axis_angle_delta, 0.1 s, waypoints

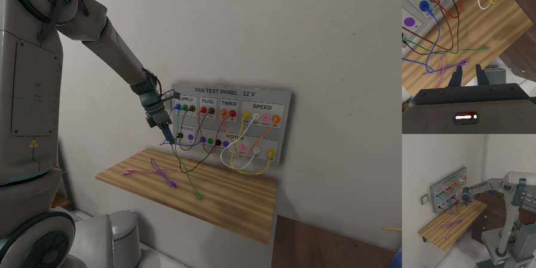R 403 327 229, 36 -2 -93, 0 -100 2, 32. Base. Camera 212 -313 487, 42 84 -34, 90 -44 2

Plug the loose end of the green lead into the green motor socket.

position: 1.5 -3.8 -5.5; rotation: -0.13 -0.06 -0.99 20.2
base: 0.0 0.0 0.0
